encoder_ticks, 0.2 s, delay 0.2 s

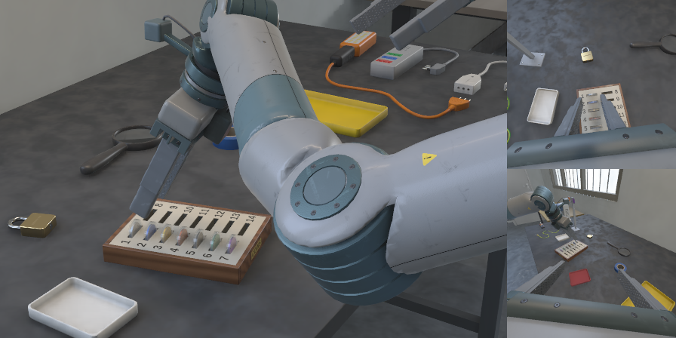R joints 17 44 3 121 -105 72 -9, 609 -292 212, 61 61 -50, 66 -75 -11, 128. L joints 62 13 -60 79 -147 90 57, 789 69 79, 47 5 -88, 11 -99 0, 43. Torso joints 713. Camera 295 841 552, 38 -82 -43, -91 -41 -1
2241,2547,2085,3427,856,2869,1947,128,2748,2198,1367,2952,378,3073,2700,43,713

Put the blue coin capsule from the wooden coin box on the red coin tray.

2241,2547,2085,3427,856,2869,1947,128,2744,2187,1366,2903,389,3049,2680,43,713
